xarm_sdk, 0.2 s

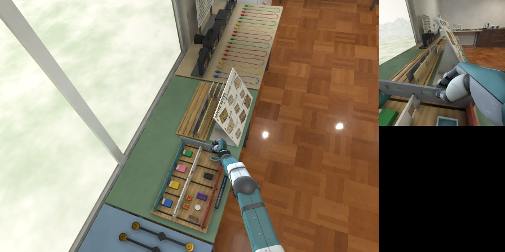R 836 56 883, 44 52 -73, 76 -65 0, 0, tips 12 40 123, 23 54 126, 5 56 126. Base. Camera 88 158 2203, 58 1 -82, -16 -98 -12
arm.set_servo_cartesian([835.8, 56.4, 883.2, -179.7, -42.8, 49.1])
arm.set_gripper_position(1)
arm.move_thumb(12.1, 39.8, 123.3)
arm.move_index(22.8, 53.6, 125.9)
arm.move_middle(4.6, 56.2, 126.1)
base.move(0.0, 0.0, 0.0)

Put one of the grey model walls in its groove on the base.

arm.set_servo_cartesian([835.9, 56.4, 879.1, -179.7, -42.8, 49.2])
arm.set_gripper_position(0)
arm.move_thumb(15.8, 60.3, 114.5)
arm.move_index(20.5, 41.1, 120.8)
arm.move_middle(4.3, 47.6, 121.7)
